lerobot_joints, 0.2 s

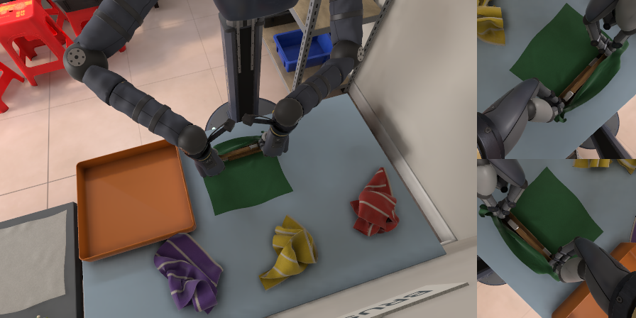R joints 55 56 -83 98 77 -69 30, 403 -251 54, -65 0 -76, 73 26 -63, 0, tips 15 49 120, 23 53 124, 5 52 124, -10 43 56, -22 42 51. L joints 38 2 -59 82 41 -96 50, 396 -76 54, -66 0 -75, -73 22 64, 0, tips 16 -44 124, 23 -50 126, 6 -43 123, -10 -43 56, -22 -42 51. Torso joints 765. Base. Camera 829 -262 847, -44 10 -89, 28 96 -3
{"right_j1.pos": 55.3, "right_j2.pos": 55.6, "right_j3.pos": -83.1, "right_j4.pos": 98.4, "right_j5.pos": 77.1, "right_j6.pos": -68.6, "right_j7.pos": 29.7, "right_grip.pos": 0, "right_thumb_x.pos": 15.3, "right_thumb_y.pos": 49.5, "right_thumb_z.pos": 120.2, "right_index_x.pos": 23.4, "right_index_y.pos": 52.9, "right_index_z.pos": 124.4, "right_middle_x.pos": 4.8, "right_middle_y.pos": 52.4, "right_middle_z.pos": 124.1, "right_ring_x.pos": -9.9, "right_ring_y.pos": 42.9, "right_ring_z.pos": 56.2, "right_little_x.pos": -21.6, "right_little_y.pos": 42.2, "right_little_z.pos": 50.5, "left_j1.pos": 37.7, "left_j2.pos": 2.1, "left_j3.pos": -59.0, "left_j4.pos": 81.6, "left_j5.pos": 41.3, "left_j6.pos": -95.6, "left_j7.pos": 49.9, "left_grip.pos": 0, "left_thumb_x.pos": 16.1, "left_thumb_y.pos": -44.5, "left_thumb_z.pos": 123.6, "left_index_x.pos": 22.9, "left_index_y.pos": -50.1, "left_index_z.pos": 125.6, "left_middle_x.pos": 6.2, "left_middle_y.pos": -43.3, "left_middle_z.pos": 123.4, "left_ring_x.pos": -10.1, "left_ring_y.pos": -43.2, "left_ring_z.pos": 55.9, "left_little_x.pos": -21.8, "left_little_y.pos": -41.7, "left_little_z.pos": 51.1, "t1.pos": 764.8, "forward.pos": 0.0, "left.pos": 0.0, "turn_left.pos": 0.0}

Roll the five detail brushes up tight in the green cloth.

{"right_j1.pos": 56.0, "right_j2.pos": 53.6, "right_j3.pos": -83.0, "right_j4.pos": 94.6, "right_j5.pos": 80.2, "right_j6.pos": -71.4, "right_j7.pos": 27.6, "right_grip.pos": 0, "right_thumb_x.pos": 18.0, "right_thumb_y.pos": 64.5, "right_thumb_z.pos": 112.3, "right_index_x.pos": 20.6, "right_index_y.pos": 42.4, "right_index_z.pos": 119.5, "right_middle_x.pos": 5.0, "right_middle_y.pos": 42.2, "right_middle_z.pos": 118.3, "right_ring_x.pos": -9.9, "right_ring_y.pos": 42.7, "right_ring_z.pos": 56.4, "right_little_x.pos": -21.2, "right_little_y.pos": 42.2, "right_little_z.pos": 50.4, "left_j1.pos": 38.7, "left_j2.pos": 1.2, "left_j3.pos": -58.0, "left_j4.pos": 77.9, "left_j5.pos": 44.0, "left_j6.pos": -95.8, "left_j7.pos": 48.2, "left_grip.pos": 0, "left_thumb_x.pos": 18.8, "left_thumb_y.pos": -69.6, "left_thumb_z.pos": 111.0, "left_index_x.pos": 19.3, "left_index_y.pos": -34.8, "left_index_z.pos": 118.5, "left_middle_x.pos": 4.0, "left_middle_y.pos": -34.1, "left_middle_z.pos": 117.4, "left_ring_x.pos": -10.2, "left_ring_y.pos": -43.4, "left_ring_z.pos": 55.5, "left_little_x.pos": -21.1, "left_little_y.pos": -41.0, "left_little_z.pos": 51.4, "t1.pos": 764.6, "forward.pos": 0.0, "left.pos": 0.0, "turn_left.pos": 0.0}
